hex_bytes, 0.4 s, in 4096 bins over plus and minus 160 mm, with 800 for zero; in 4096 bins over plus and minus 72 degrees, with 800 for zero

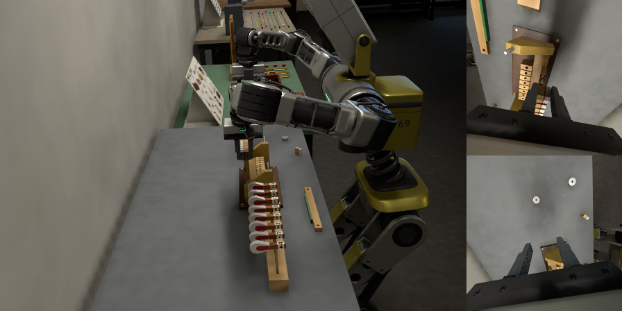R 27 520 1530, 0 100 0, 100 0 -1, 48. L -1 598 1240, 0 98 20, -100 0 1, 24. Base. Camera 1522, -3 43 90, 100 6 0

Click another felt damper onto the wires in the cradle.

8008008008008008009088208048B27FE7FB801E43800800800
